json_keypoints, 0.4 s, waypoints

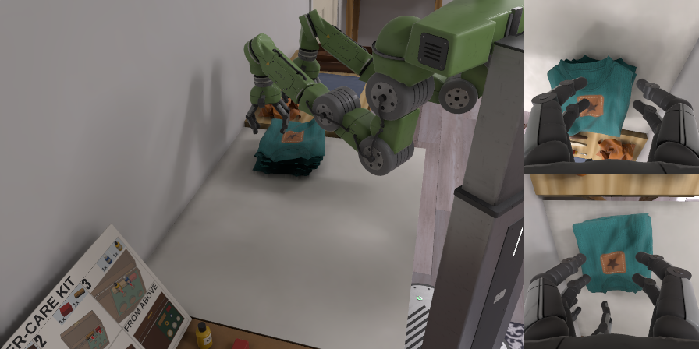R 586 92 196, 10 12 -99, -75 -64 -15, 71, tips 18 -44 147, 18 42 147, -18 40 146, -18 -43 147. L 541 247 166, -6 -4 -100, 69 72 -7, 70, tips 18 43 147, 18 -43 147, -18 -42 147, -18 43 146. Base. Camera -579 984 916, 70 -43 -57, -56 -83 -5
{"right": {"points": [573.6, 77.6, 314.8, 619.6, 120.6, 203.0, 551.5, 62.4, 189.3], "thumb": [18.1, -44.1, 146.6], "index": [18.4, 42.4, 146.8], "middle": [-18.4, 40.3, 146.3], "ring": [-18.4, -42.6, 146.8]}, "left": {"points": [548.2, 251.8, 285.8, 572.6, 278.9, 163.0, 510.3, 214.5, 169.2], "thumb": [18.4, 43.0, 146.5], "index": [18.4, -42.8, 146.8], "middle": [-18.4, -42.5, 146.5], "ring": [-18.4, 42.8, 146.4]}, "base": [0.0, 0.0, 0.000]}

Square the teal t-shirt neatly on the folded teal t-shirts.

{"right": {"points": [527.8, 69.1, 296.3, 569.5, 109.9, 185.6, 519.1, 62.0, 171.6], "thumb": [18.1, -35.8, 146.6], "index": [18.4, 32.6, 146.8], "middle": [-18.4, 31.8, 146.3], "ring": [-18.4, -32.6, 146.8]}, "left": {"points": [548.5, 251.8, 285.9, 573.1, 279.2, 163.0, 510.5, 214.4, 169.3], "thumb": [18.4, 43.2, 146.5], "index": [18.4, -43.2, 146.8], "middle": [-18.4, -42.8, 146.5], "ring": [-18.4, 43.2, 146.4]}, "base": [-0.1, 0.0, 0.000]}
